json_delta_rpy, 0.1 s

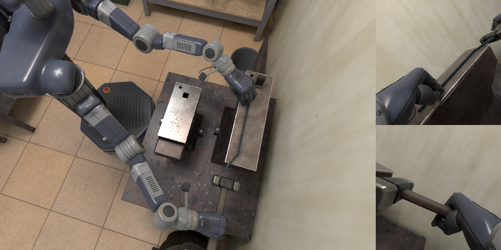R 584 -681 790, 58 -4 -81, 76 -32 56, 0, tips 13 49 115, 21 27 114, 6 39 74, -10 37 68, -22 38 64. L 700 -248 841, 30 -39 -87, -58 65 -49, 0, tips 12 -49 122, 21 -51 126, 4 -53 125, -13 -63 122, -28 -53 110. Camera 447 -604 1646, 3 32 -95, 100 -8 0

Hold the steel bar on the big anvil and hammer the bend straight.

{"right": {"position": {"x": 3.0, "y": 6.0, "z": -9.3}, "rotation": {"roll": 0.3, "pitch": -0.2, "yaw": 0.0}}, "left": {"position": {"x": 0.3, "y": -0.3, "z": 4.9}, "rotation": {"roll": -0.5, "pitch": -0.6, "yaw": -0.1}}}
